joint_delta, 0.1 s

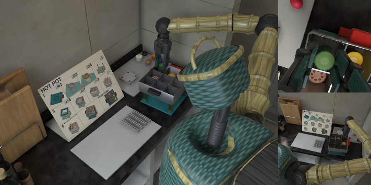R joints 137 59 44 108 -70 -80 112, 684 -389 183, 0 0 -100, -96 -28 0, 34. Torso joints 508. Base. Camera -230 523 1121, 58 -47 -67, -64 -77 -1

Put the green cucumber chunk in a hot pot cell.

R492495494500496509502491 B500500500
